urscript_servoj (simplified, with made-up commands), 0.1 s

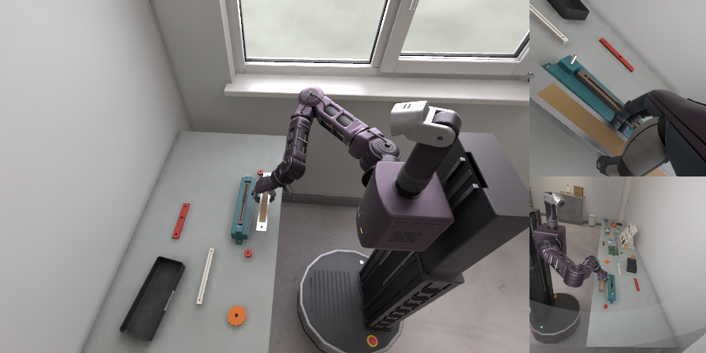R joints 98 55 -114 138 42 -75 95, 424 -145 80, 1 0 -100, 100 -2 1, 32, tips 13 16 104, 20 61 106, 6 61 105, -8 35 48, -18 34 44. Torso joints 601. Base. Camera 340 425 942, 8 -62 -78, -100 -9 -4
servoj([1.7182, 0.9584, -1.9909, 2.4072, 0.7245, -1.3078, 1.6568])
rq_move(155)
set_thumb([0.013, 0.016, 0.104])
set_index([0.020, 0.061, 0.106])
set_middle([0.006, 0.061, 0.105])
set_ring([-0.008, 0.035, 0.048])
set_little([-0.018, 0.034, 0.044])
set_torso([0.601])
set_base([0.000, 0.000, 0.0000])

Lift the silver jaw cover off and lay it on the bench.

servoj([1.5955, 0.9486, -2.0401, 2.4212, 0.5599, -1.3179, 1.7329])
rq_move(202)
set_thumb([0.013, 0.028, 0.102])
set_index([0.020, 0.054, 0.105])
set_middle([0.005, 0.055, 0.103])
set_little([-0.018, 0.035, 0.043])
set_torso([0.602])
set_base([0.000, 0.000, 0.0004])
